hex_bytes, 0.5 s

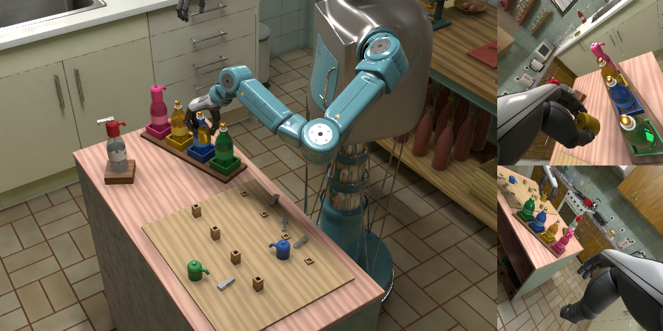R -190 934 1962, 0 100 0, -61 0 -80, 67, tips 15 5 124, 21 88 125, 4 87 125. L -126 1031 1415, 1 100 0, 95 -1 -30, 30, tips 15 -23 124, 24 -67 125, 7 -69 125. Base. Camera 2098, 0 63 77, 100 0 0

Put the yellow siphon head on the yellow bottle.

8008008008008008004C6800800800800800800800800800BDC3F661A8097FEB9DD72800800800800800800800800800800800800
